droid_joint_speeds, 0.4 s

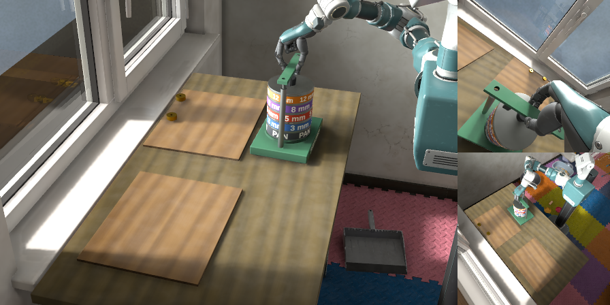R joints 87 76 -62 124 75 -86 50, 472 -261 257, 0 2 -100, 100 -5 0, 23, tips 15 25 124, 23 63 125, 6 64 125, -11 43 56, -22 42 51. Torso joints 649. Base. Camera 190 1451 1052, 22 -81 -54, -96 -27 0

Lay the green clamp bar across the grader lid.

[-0.04, 0.02, -0.01, 0.03, -0.03, 0.04, 0.01, 0.91, 0.000, 0.000, 0.000, 0.000, 0.000, 0.000, 0.000, 0.000, 0.000, 0.000, 0.000, 0.000, 0.000, 0.000, 0.000, 0.000, 0.000, 0.000, 0.000]
